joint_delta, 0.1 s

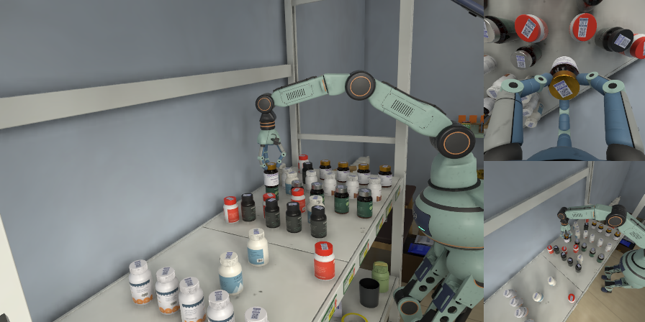R joints 9 43 54 1 77 0, 628 -95 192, -1 0 -100, 99 -16 0, 41, tips 0 -29 146, 25 15 146, -25 14 145. Torso joints 291. Base. Camera 589 1271 601, 11 -96 -27, -99 -9 -8

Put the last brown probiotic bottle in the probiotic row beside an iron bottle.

R540473487504541433485t500518493i477486488m522489490 B500500500
